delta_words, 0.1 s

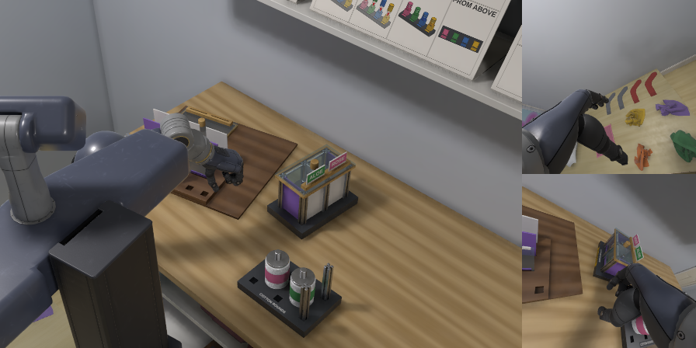R -74 1135 1246, 2 100 0, 92 -2 40, 23, tips 15 21 124, 15 73 126, 6 44 74, -10 40 66, -22 39 59. L -764 955 1070, 0 100 0, 85 0 -53, 96, tips 15 12 123, 21 -106 124, 4 -106 125, -13 -107 122, -28 -104 102. Base. Camera 1292, 1 66 75, 100 -1 0

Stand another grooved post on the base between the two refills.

R left 42 down 4 away 45 ccw 12 tipleft 1 open 1t500500500i499500499m500500500r500500499l500500500 L right 0 B500500500
